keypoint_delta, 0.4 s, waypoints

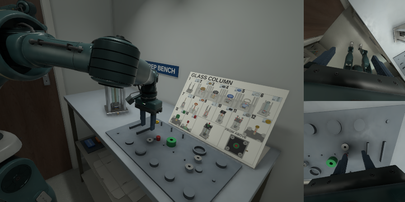R -8 337 590, 0 100 1, -76 0 65, 43. L -614 73 873, 0 100 0, 97 0 -25, 110. Base. Camera 412, 1 36 93, 100 -3 0

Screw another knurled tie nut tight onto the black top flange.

R510515468503500504495500493 L500500500
